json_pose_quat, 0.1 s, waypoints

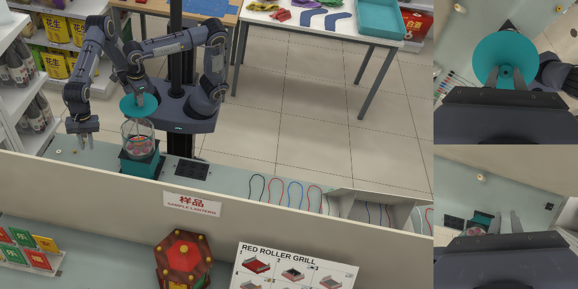R 561 -201 383, 19 7 -98, 34 -94 0, 20. L 336 -67 447, 0 0 -100, -78 -63 0, 31. Base. Camera 1426 352 1457, -68 -5 -74, -16 98 8
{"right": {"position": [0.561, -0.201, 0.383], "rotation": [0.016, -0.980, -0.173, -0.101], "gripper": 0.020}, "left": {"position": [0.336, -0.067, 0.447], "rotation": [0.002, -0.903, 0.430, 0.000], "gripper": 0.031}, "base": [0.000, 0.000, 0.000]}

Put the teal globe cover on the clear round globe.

{"left": {"position": [0.335, -0.085, 0.396], "rotation": [-0.001, -0.905, 0.426, -0.002], "gripper": 0.000}}
